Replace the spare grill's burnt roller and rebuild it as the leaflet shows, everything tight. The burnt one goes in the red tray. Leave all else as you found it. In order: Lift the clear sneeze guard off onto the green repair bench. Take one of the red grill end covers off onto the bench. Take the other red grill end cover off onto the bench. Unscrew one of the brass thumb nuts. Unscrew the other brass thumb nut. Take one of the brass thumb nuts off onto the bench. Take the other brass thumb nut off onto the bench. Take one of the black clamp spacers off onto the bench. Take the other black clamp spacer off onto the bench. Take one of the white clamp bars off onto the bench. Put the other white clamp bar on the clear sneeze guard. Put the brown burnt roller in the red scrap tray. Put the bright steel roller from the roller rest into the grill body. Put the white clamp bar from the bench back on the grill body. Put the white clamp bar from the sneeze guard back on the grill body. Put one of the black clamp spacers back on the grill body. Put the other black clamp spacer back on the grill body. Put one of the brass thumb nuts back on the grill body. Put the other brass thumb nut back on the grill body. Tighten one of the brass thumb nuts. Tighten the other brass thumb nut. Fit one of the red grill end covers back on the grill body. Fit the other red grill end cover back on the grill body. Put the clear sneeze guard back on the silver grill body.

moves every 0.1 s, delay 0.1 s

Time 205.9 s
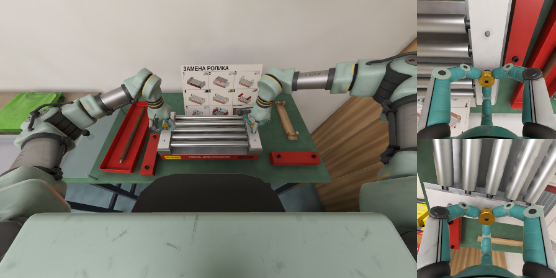C558 R556633351500600500541500591024t500479632i518510633m484510633e608545312 L454633352500600500409501458024t500520632i516490633m481490633e397578308 E500557

R500499498500577500500t500506496i489494493m509494493 L500498499500577500500t500493496i490507493m513505493
R500498498500578500500t500507497i488494493m509494494 L500498498500577500500
R500498498500578500500t500507497m510494494 L500497498501577500500m511504494
R500498498500578500500 L500497498500577500500
R500498499500578500500t500507496 L500498498500578500500
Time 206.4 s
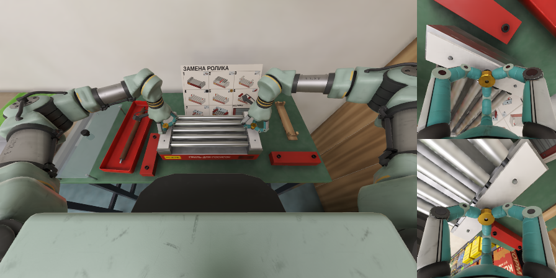C558 R556633351500600500600500503022t500480632i517509632m485509632e610551311 L454633351500600500422500563022t500519631i516491632m483491632e396569310 E500557

R500498499500578500500 L500498499500578500500
R501499499500578500500 L500498499500578500500
R501499499500578499500 L500498498500577500500
R501498499500577499500 L500498498500577500500
R501498499500577499500 L500498498500577500500
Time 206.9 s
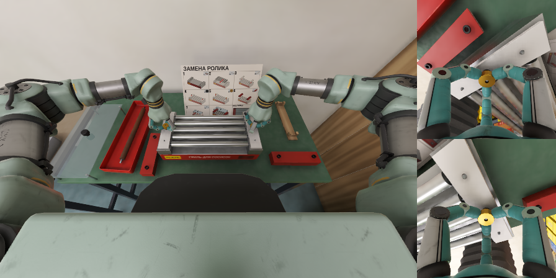C558 R556633351500600500545500411021t500480632i516509632m484509632e612557310 L454633351500600500523500597022t500520632i516491632m483491632e397561312 E500557

R501498499501578500500 L500498498500578500500
R501498499501578500500e499513499 L501498498500578500500
R501499499501578500500 L501498498500578500500
R501499499500578500500 L501498498500578500500
R502498499500578500500 L500498498500578500500
